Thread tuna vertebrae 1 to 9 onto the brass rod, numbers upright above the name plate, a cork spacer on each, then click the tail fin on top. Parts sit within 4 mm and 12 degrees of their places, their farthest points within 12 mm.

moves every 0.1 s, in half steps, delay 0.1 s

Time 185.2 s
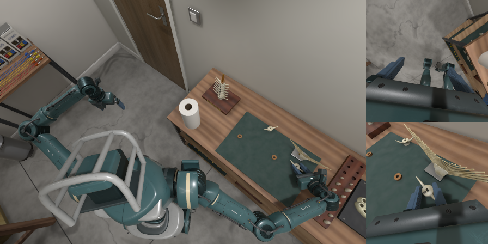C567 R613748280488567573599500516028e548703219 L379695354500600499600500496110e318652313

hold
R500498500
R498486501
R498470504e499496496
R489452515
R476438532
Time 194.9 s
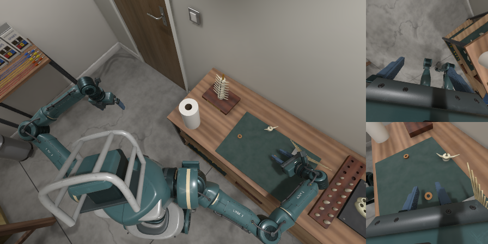C567 R589739294460567563584500554042e550695217 L379695354500600499600500496110e318652313

R500500500500498500500
hold
hold
hold
R499512496500500500495
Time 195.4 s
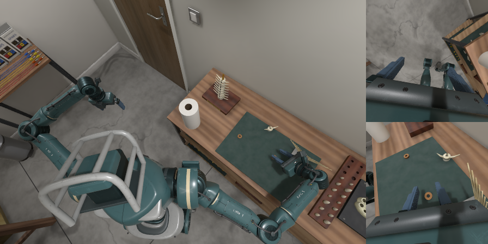C567 R589739294460567562584500554042e550695218 L379695354500600499600500496110e318652313

R497526492
R497540492
R499546496e495520503
R500536497e496518505
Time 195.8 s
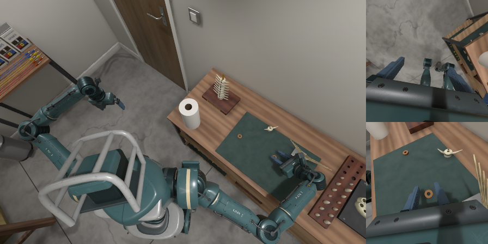C567 R588746293460567562584500555037e549698218 L379695354500600499600500496110e318652313

R502522499
R500510500
hold
R500500500
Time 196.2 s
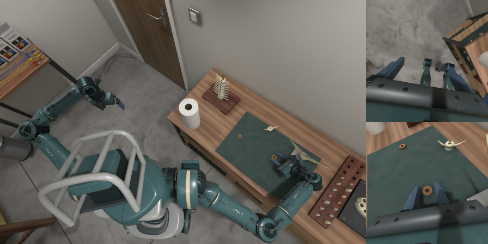C567 R588750293460567562584500555037e549699218 L379695354500600499600500496110e318652313

hold
hold
R500500500500502500482
hold
R497500500
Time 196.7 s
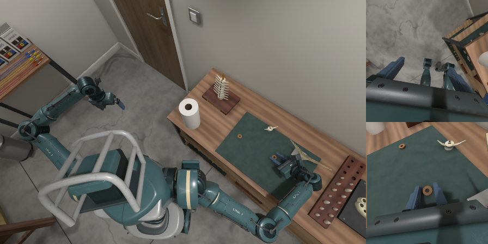C567 R588750293460567563584500554024e549699218 L379695354500600499600500496110e318652313

hold
hold
R501500502500498500493
R501500502500498500504
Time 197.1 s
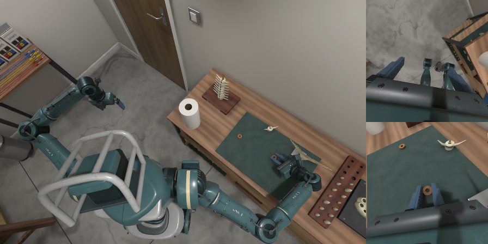C567 R588750293460567562584500554023e549699218 L378695354500600499600500496110e318652313

hold
hold
hold
R500492500
R499478498
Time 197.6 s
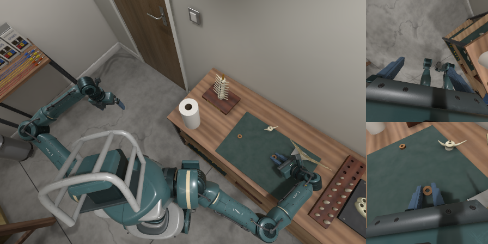C567 R588749293460567562584500554024e549699218 L379695354500600499600500496110e318652313

R498456501
R495434506500502500500
R488420521500504500500e498478487
R477420541501508502500e499484491
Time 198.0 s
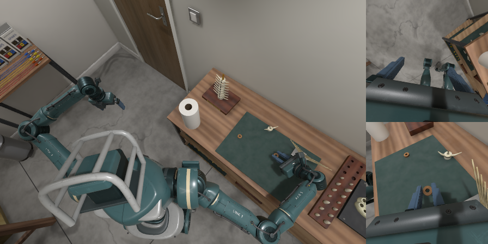C567 R587736295461567563585500553024e549695215 L379695354500600499600500496110e318652313

R467424558501512502500e501484494
R463428568501514502500e504482499
R459432573501516502500e509482506
R460434575500516500500e511486512
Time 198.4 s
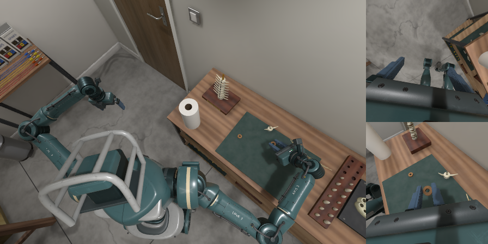C567 R579720309468567567590500544024e550690215 L379695354500600499600500496110e318652313

R459434573500516500500
R458432576501516502500
R458438576501516502500
R457442577501518502500
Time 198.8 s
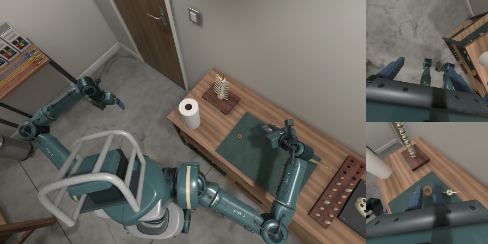C567 R570706326476567570595500532024e554685221 L379695354500600499600500496110e318652313

R456446580500518500500
R454450584500518500500e528480561
R453454585501518502500
R453460585501520502500
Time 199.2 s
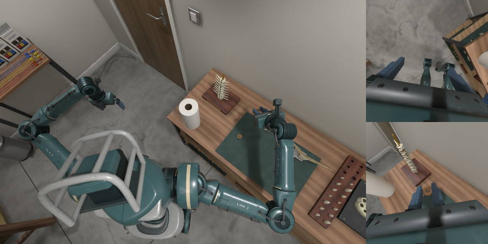C567 R560695345486567573598500519024e560680234 L379695354500600499600500496110e318652313

R452466588500520500500
R450472589500520500500
R450478589501520502500
R450482592501520502500
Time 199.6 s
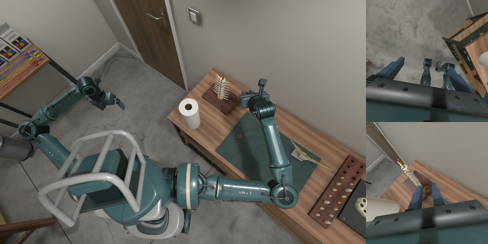C567 R549688364498567574600500504024e564675254 L379695354500600499600500496110e318652313

R450488592500520500500
R450492592500522500500
R450494589500522500500
R453496585500520500500e470482602
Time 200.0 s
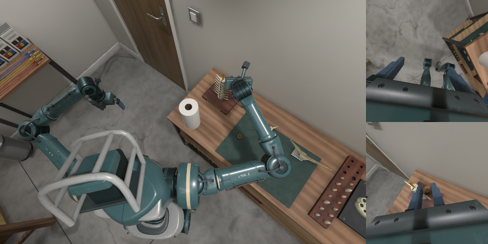C567 R538686385509568573599500487024e561673279 L379695354500600499600500496110e318652313

R461498572500516500500e469482584
R473496549502510499500
R486498525501506502500
hold
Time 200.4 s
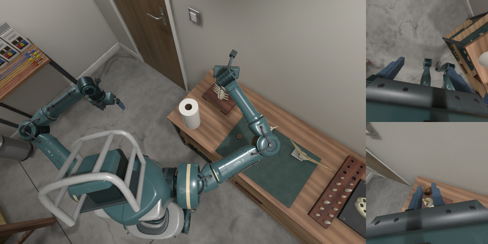C567 R532686396516567572598500479024e555670293 L378695354500600499600500496110e318652313

R501500502500500500500
hold
hold
hold
R497500492
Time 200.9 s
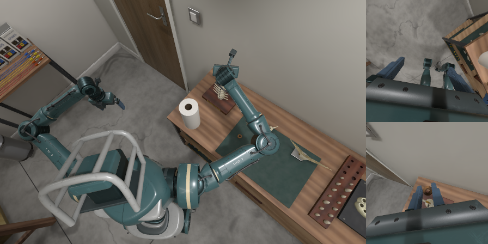C567 R532686397516567572598500479024e555670293 L379695354500600499600500496110e318652313

R488502479
R484506474
R485508476
R491512484
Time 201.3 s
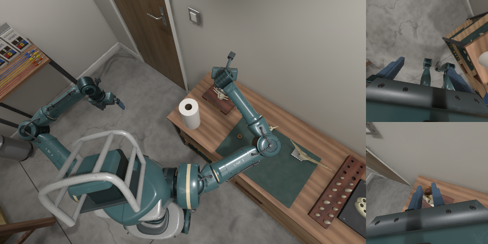C567 R530686393516567572598500479024e557671290 L379695354500600499600500496110e318652313

R497512492
R499516498
R501518502
R501530502
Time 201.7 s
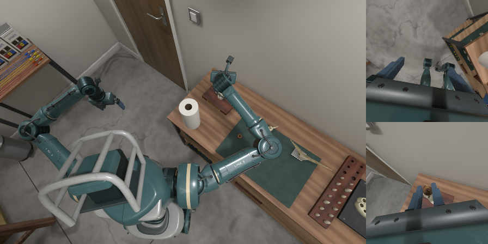C567 R529689391516567572598500479024e557672289 L378695354500600499600500496110e318652313

R500544500
R500546500
R500536500
R499522498
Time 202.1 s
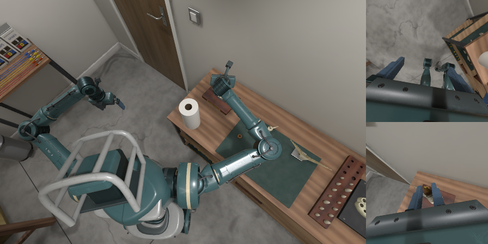C567 R529698391516567572598500478024e558674288 L379695354500600499600500496110e318652313

hold
hold
hold
R500504500498500501517
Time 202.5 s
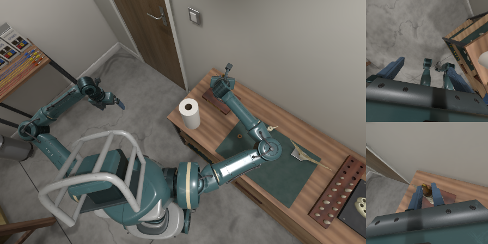C567 R529699391516567573598500478024e558675288 L378695354500600499600500496110e318652313

hold
hold
hold
R499492498
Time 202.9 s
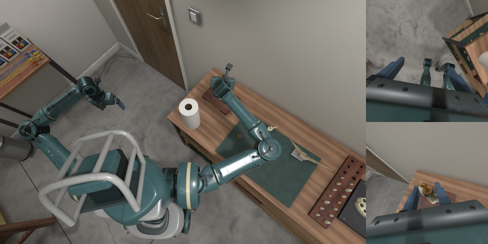C567 R529700391516567572598500478041e558675288 L379695354500600499600500496110e318652313

R499478496
R496464481
R493452456
R509464440500508500500
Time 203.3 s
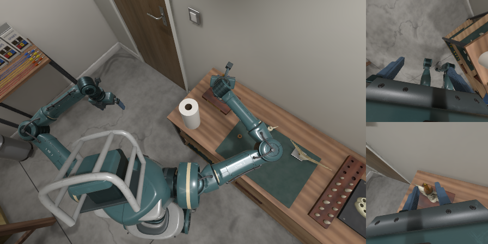C567 R528693386516567572598500479041e559673285 L378695354500600499600500496110e318652313

R540492435500520500500
R564520438500528500500
R576532441500532500500
R580536443500536500500
